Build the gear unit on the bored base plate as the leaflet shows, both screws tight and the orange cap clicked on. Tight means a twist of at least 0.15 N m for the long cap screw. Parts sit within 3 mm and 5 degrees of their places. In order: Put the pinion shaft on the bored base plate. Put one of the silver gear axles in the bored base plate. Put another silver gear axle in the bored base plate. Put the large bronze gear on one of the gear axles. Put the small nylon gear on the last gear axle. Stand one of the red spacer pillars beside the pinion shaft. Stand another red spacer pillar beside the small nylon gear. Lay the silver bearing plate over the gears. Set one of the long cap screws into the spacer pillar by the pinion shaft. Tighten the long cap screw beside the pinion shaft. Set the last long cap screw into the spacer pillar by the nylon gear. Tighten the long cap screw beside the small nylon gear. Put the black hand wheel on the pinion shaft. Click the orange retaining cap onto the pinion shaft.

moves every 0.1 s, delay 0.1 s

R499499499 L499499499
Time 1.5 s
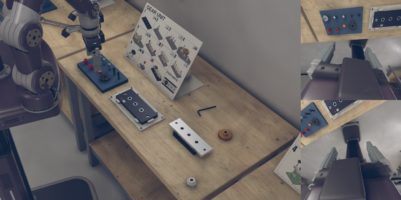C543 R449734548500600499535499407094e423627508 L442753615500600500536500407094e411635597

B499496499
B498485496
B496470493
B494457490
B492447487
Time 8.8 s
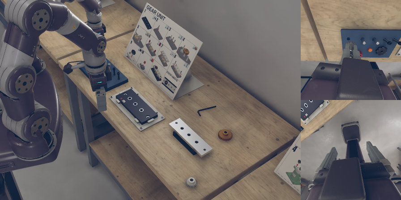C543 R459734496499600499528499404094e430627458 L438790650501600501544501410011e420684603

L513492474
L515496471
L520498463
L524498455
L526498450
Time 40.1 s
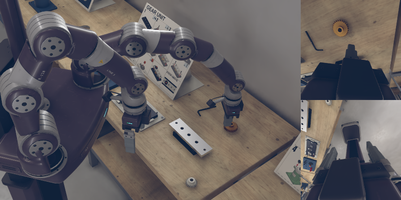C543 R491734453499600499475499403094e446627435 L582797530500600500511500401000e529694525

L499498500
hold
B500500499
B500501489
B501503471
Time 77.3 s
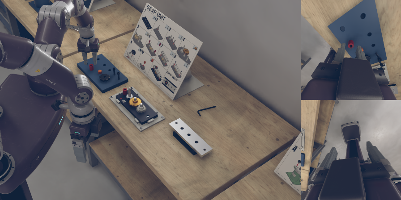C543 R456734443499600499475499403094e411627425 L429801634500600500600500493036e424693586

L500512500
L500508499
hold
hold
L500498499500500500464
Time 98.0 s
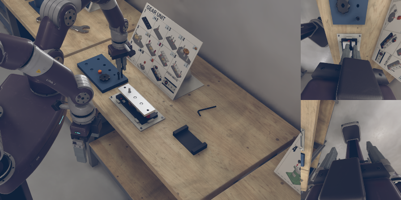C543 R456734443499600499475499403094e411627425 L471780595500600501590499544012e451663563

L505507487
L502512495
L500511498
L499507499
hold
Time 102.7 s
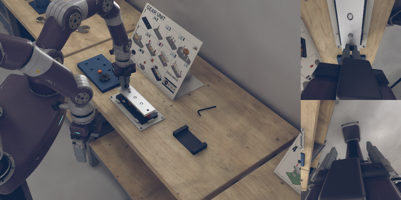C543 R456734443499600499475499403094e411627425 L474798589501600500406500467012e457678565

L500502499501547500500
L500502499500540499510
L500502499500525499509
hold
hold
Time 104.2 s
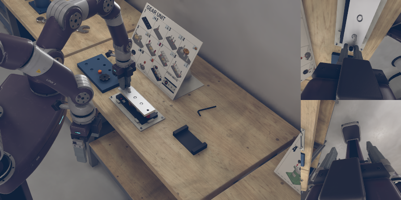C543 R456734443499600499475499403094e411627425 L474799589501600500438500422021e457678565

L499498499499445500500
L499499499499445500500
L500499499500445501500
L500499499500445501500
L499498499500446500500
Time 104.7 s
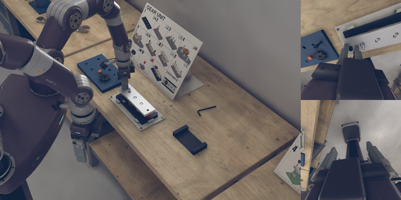C543 R456734443499600499475499403094e411627425 L474799589500600500523500403021e457678565

L499498499500446500500
L499499500500446500500
L499499500499445500500
L499499499500445500500
L500498499500445500500
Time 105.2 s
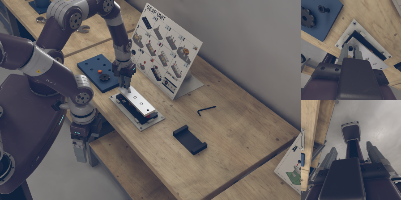C543 R456734443499600499475499403094e411627425 L474799589500600500594499467021e457677565

L500498499500445500500
L499498499500446500500
L499499499500446500500
L499499499500445500500
L499499499500445500500
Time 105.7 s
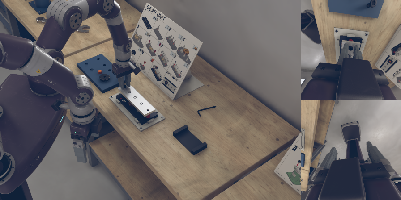C543 R456734443499600499475499403094e411627425 L474798589501600500572500569021e457677565

L499499499500445500500
L500498500500446500500
L500498500500445500500
L499499499500446500500
L499499499500451500500
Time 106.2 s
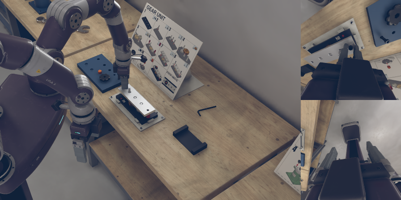C543 R456734443499600499475499403094e411627425 L474798589501600500490500599021e457677565

L499499499500459500500
L499499499500476500500
L499499499500491500500
hold
L500499499500500500479
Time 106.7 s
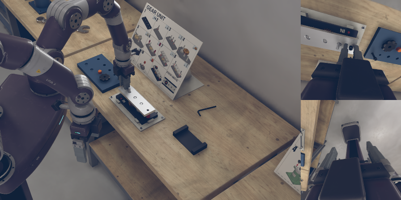C543 R456734443499600499475499403094e411627425 L474798589501600500436501577021e457677565

hold
hold
hold
hold
hold
L499499499500517500500
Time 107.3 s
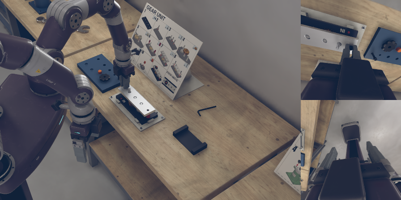C543 R456734443499600499475499403094e411627425 L474798589501600500436501577012e457677565

L499499499500535500500
L499499499500546500500
L499499499500551500500
L499499499500554500500
L499499500500555499500
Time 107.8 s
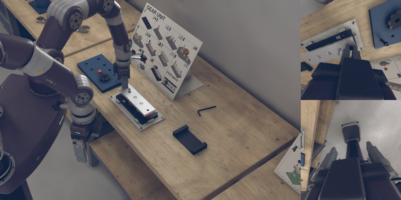C543 R456734443499600499475499403094e411627425 L474798589500600500502500600012e457677565

L499499500500555499500
L499499500500555499500
L499499500501555500500
L500499500501554500500
L500499500500554499500
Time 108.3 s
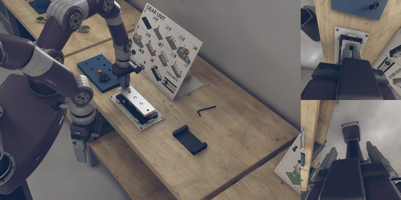C543 R456734443499600499475499403094e411627425 L474798589500600500586500551012e457677565

L500499500500554499500
L500499500501554499500
L500499500501554499500
L500499500500555500500
L500499500500555500500
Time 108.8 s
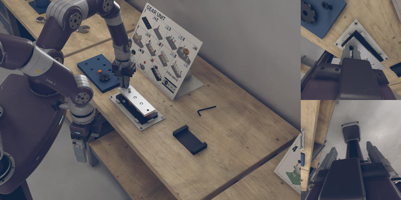C543 R456734443499600499475499403094e411627425 L474798589500600499590499456012e457677565

L500499500500555499500
L500499500501555499500
L500499500501555499500
L500499500500555499500
L500499500500554499500
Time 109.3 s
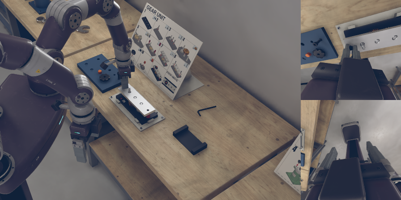C543 R456734443499600499475499403094e411627425 L474798589500600499510499401012e457677565

L500499500501554499500
L500499499501555499500
L500499499501555499500
L500499499501555499500
L500499499501554499500
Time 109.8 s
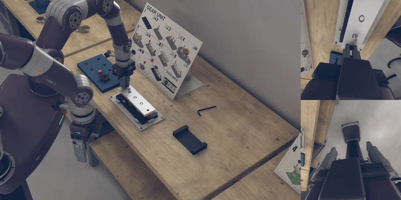C543 R456734443499600499475499403094e411627425 L474798589500600499422500438012e456677565

L500499499500554499500
L500499499500554500500
L500499499500549499500
L500499499500541499510
L500499499500525499509
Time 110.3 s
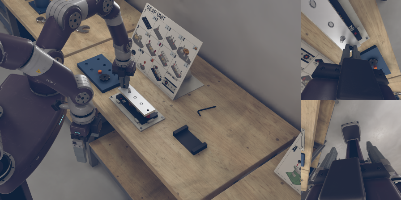C543 R456734443499600499475499403094e411627425 L474798589500600499404500527012e456678565

hold
hold
L499499499501497500500
L499499499500483500500
L499499499500467500500
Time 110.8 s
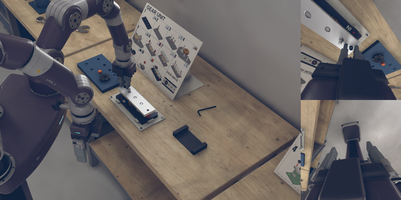C543 R456734443499600499475499403094e411627425 L474798589501600500405501532021e456678565

L499499499500455500500
L499499499500448501500
L499498499500446501500
L499498499500446500500
L499499499500445500500
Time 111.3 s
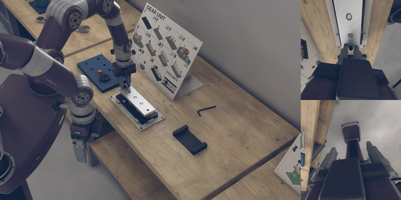C543 R456734443499600499475499403094e411627425 L474798589500600500412500453021e457677565

L499499500499445500500
L500499500499445500500
L500499499500445501500
L499499499500446501500
L499499499500446500500
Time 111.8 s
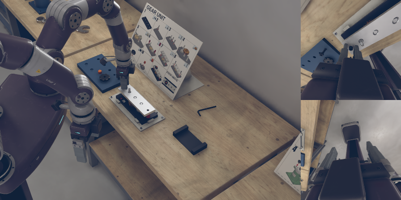C543 R456734443499600499475499403094e411627425 L474798589500600500493500400021e457677565

L499499499500445500500
L499499499500445500500
L500498499500446500500
L500498500499446500500
L499499500499445500500
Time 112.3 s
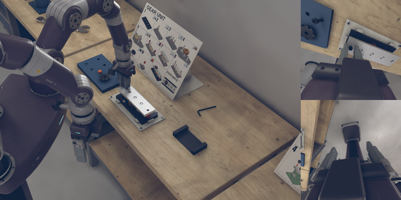C543 R456734443499600499475499403094e411627425 L474798589501600500580500440021e457677565

L499500499500445501500
L499499499500446501500
L499498499500446500500
L499498499500445500500
L499499499500445500500
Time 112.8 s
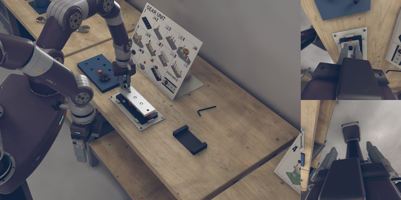C543 R456734443499600499475499403094e411627425 L474798589500600500593500536021e457677565

L500499499500446500500
L500499499500445500500
L499499499500445500500
L499499499500445500500
L499498500500446500500
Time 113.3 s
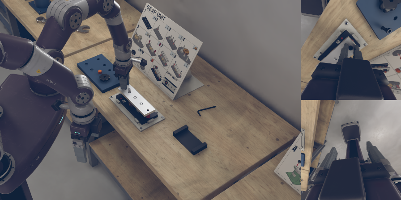C543 R456734443499600499475499403094e411627425 L474798589501600499520500598021e457677565

L499499500500446501500
L500499499500451501500
L500499499500459500500
L499499499500475500500
hold
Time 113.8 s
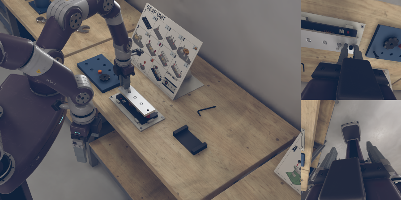C543 R456734443499600499475499403094e411627425 L474798589501600499439501579021e457677565

hold
L499499499500500500479
hold
hold
hold
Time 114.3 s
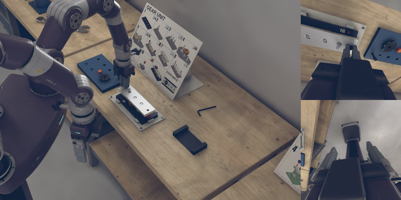C543 R456734443499600499475499403094e411627425 L474798589500600499436501577011e457677565

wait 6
L499499499500517500500
L499499499501535500500
L499499500501546499500
L499499500500551499500
L499499500500554500500
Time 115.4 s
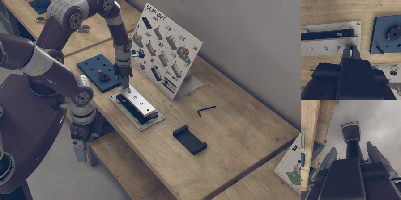C543 R456734443499600499475499403094e411627425 L474798589500600500473500596011e457677565

L499499500500555500500
L499499500500555499500
L499499500500555499500
L499499500500555500500
L499499500501554500500
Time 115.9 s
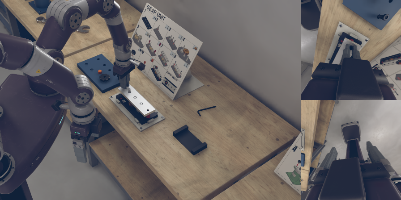C543 R456734443499600499475499403094e411627425 L474798589501600499567500574011e457677565

L499499500501554499500
L499499500500555499500
L499499500500555500500
L499499500501555500500
L499499500501554499500
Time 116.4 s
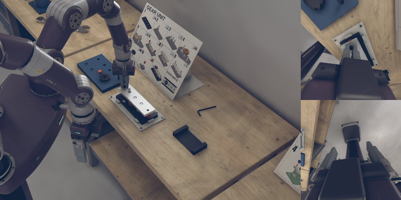C543 R456734443499600499475499403094e411627425 L474798589500600499599500484011e457677565

L499499500500554499500
L499499500500554500500
L499499500501555500500
L499499500501555499500
L500499500500555499500
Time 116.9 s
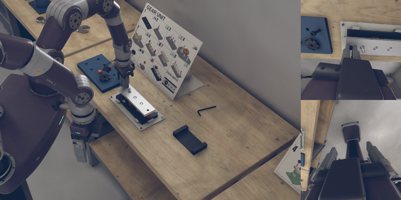C543 R456734443499600499475499403094e411627425 L474798589500600499540499408011e456677565

L500499500501555500500
L500499500501555500500
L500499500500555499500
L499499500500554499500
L499499500501554499500
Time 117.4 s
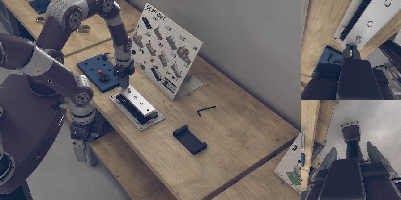C543 R456734443499600499475499403094e411627425 L474798589500600499443499418011e456677565

L499499499501555499500
L499499499501555499500
L499499499500554499500
L499499499500549499500
L499499499500541499511
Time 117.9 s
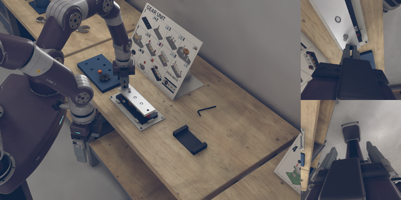C543 R456734443499600499475499403094e411627425 L474798589500600499401500512011e456677565

L499499499501525500500
hold
hold
L499499499499497499500
L499499499499483500500
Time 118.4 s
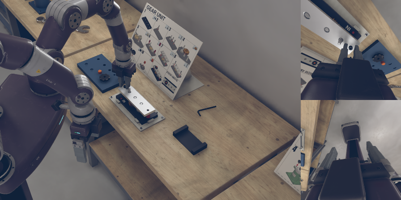C543 R456734443499600499475499403094e411627425 L474798589500600500409500541022e456677565

L499499500500467500500
L500499500500455500500
L500499499500448500500
L499499499500446501500
L499499499500445501500
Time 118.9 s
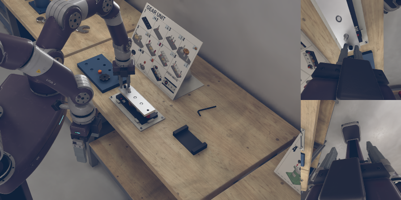C543 R456734443499600499475499403094e411627425 L474798589501600499404501471022e456677565

L499499499500445500500
L499499499500446500500
L499498499500445501500
L500498499500445501500
L500499499500445500500
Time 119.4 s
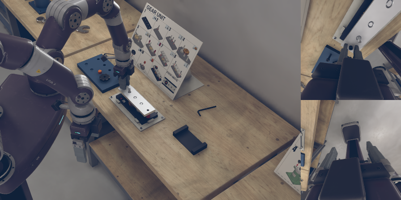C543 R456734443499600499475499403094e411627425 L474798589500600500473500404022e457677565

L499499499500446500500
L499499500499446500500
L499499500500446500500
L499499499500445500500
L500499499500446500500
